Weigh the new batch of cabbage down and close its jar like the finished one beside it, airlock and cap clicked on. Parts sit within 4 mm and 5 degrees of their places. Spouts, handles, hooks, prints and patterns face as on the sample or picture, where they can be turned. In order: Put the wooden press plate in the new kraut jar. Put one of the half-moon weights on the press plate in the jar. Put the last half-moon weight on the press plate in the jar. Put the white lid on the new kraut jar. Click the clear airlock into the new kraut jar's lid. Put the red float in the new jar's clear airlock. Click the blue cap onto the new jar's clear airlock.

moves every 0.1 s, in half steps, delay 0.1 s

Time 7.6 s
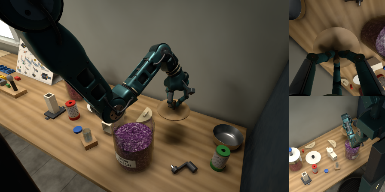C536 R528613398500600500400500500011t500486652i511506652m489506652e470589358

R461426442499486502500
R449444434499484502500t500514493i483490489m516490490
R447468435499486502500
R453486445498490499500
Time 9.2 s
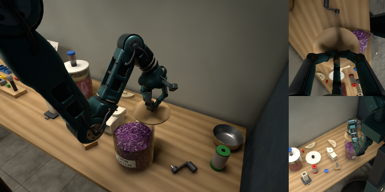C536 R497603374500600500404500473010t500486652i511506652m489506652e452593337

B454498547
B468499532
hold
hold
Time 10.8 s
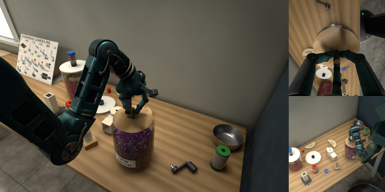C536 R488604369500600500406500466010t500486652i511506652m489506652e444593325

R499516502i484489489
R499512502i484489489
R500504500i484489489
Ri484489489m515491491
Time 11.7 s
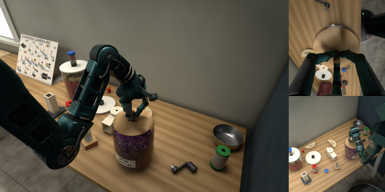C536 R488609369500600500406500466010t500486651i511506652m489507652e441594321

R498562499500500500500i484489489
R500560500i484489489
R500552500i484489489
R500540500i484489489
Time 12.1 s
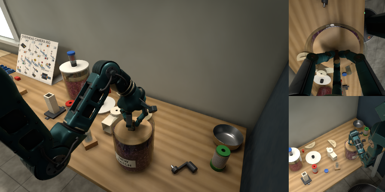C536 R488623369500600499406500466010t500486651i511506652m489507652e437595316

R500526500i484489489
R500512500i484489489
Ri484489489
Ri484489490
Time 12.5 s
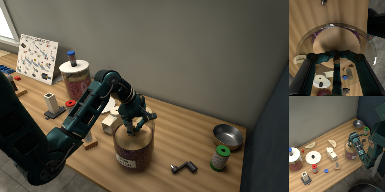C536 R488626369500600500406500466010t500486651i511506652m489507652e436595314

Ri484489490
Rt500511494i488492492m512493493
Rt500504498i496497498m504497498
R500498500t500499500i501500500m499500500
Rt500499500m499501500
Rt500498500i501501500m498501500
Rt500498500i502501500m498501500
Rt500496500i503502500m497502500
Rt500497500
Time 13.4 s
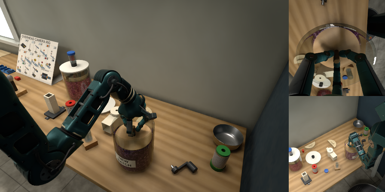C536 R488626369500600499406500466018t500482652i514508652m486508652e436595314

Ri504502500m497502500
R500496500t500498500i504502500m496502500
R500474500t500493500i508505500m492505500
R501446498t500492501i508504501
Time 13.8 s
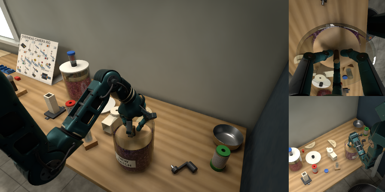C536 R488624369500600500406500466028t500478652i519511652m481511652e436595315

R504420497500508500500m494503501
R508412488500516500500i503502500
R519432469500526500500
R532462447499534497500
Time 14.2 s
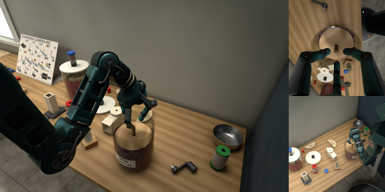C536 R491608364501600500402501478040t500472653i525514652m476514653e442594322

R545486428499540497500
R550498418499542497500
R552504414499542497500
R552506414499540497500
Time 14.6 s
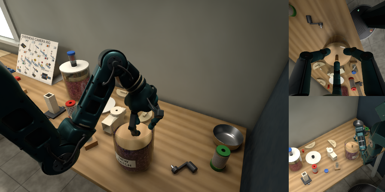C536 R499607350502600500400502504040t500472653i525514652m476514653e444594319

R552506414499540497500
R551508416497538496500
R544506430497532496500
R534504447499524497500
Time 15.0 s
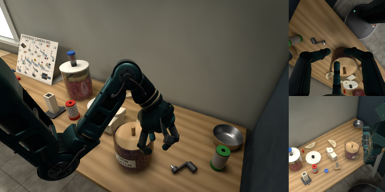C536 R509608333503600499405504530040t500472653i525514652m476514653e446594316

R518502471498514499500
R505502489498506499500
hold
hold
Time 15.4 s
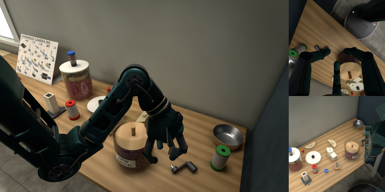C536 R512609329504600498407504536040t500472653i525514652m476514653e447594315

hold
hold
B500500501
B500500506
B500500514
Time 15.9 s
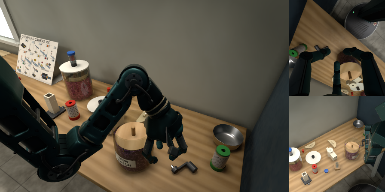C536 R512609330504600498407504536040t500472653i525514652m476514653e447594315

B500500523
R499498502 B500500530
B500500537
B500500543
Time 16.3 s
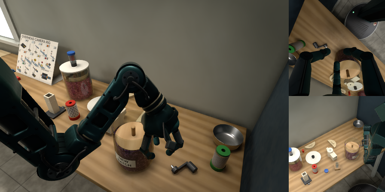C536 R509608335504600498405504530040t500472653i525514652m476514653e445594317

B500500550
B500500556
R499500502 B500500562
B500500567
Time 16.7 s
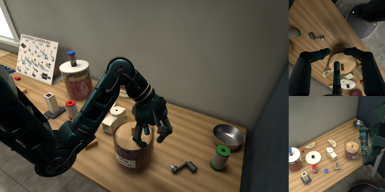C536 R501608347504600499401504515040t500472653i525514652m476514653e440594319

B500500572
B501500576
B501500580
R500500500500498500500 B500500584
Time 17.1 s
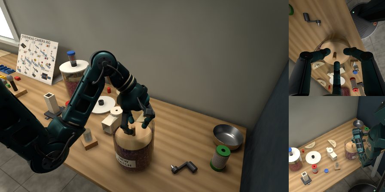C536 R487608361504600500400504495040t500472653i525514652m476514653e433594322

B500500587
R498500499 B500500588
B501500589
B500500590
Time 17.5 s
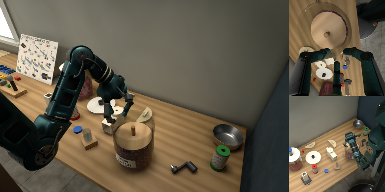C536 R465608375504600501406504467040t500472653i525514652m476514653e425594322

B500500590
B500500589
B501500589
B501500587
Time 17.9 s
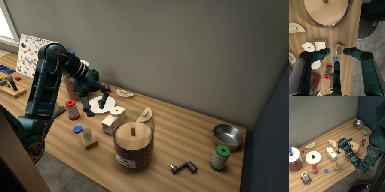C536 R445609381504600502416504447040t500472653i525514652m476514653e416594321

B500500584
B500500580
B500500576
R503500499 B500500572
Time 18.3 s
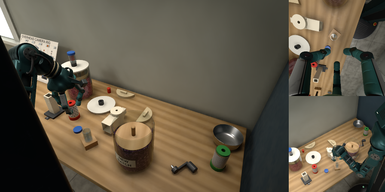C536 R420609383503600503432504426040t500472653i525514652m476514653e409594318

B500500567
B500500562
B500500555
B500500549
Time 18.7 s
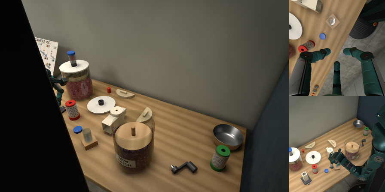C536 R403609380503600503447504416040t500472653i525514652m476514653e405594314

B501500543
B501500536
B500500528
R502500501500502500500 B500500521
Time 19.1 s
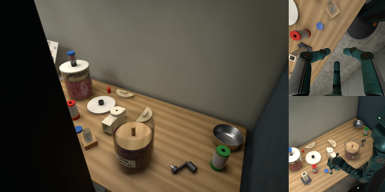C536 R394609377502600504456504410040t500472653i525514652m476514653e402594312

B500500514
hold
B502500497
B507500488
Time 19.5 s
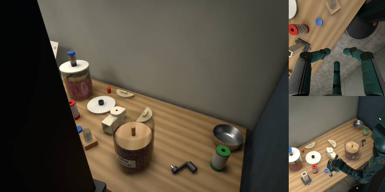C536 R392609376502600504458504410040t500472653i525514652m476514653e401594311

B514499479
B520499471
R496500503 B526499464
B531499456
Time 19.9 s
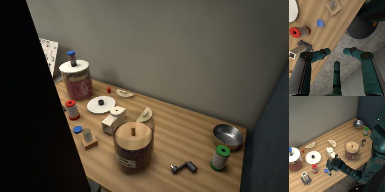C536 R392608381502600504452504413040t500472653i525514652m476514653e396594316

R499500502 B536498448
B541498440
B545497435
R499502502 B549497429
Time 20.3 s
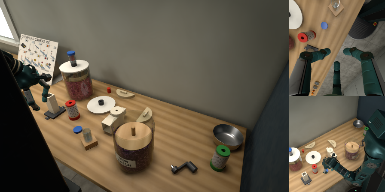C536 R393608391503600503439504421040t500472653i525514652m476514653e386594327

B552496423
B555496420
R501500503 B557495417
B559495415
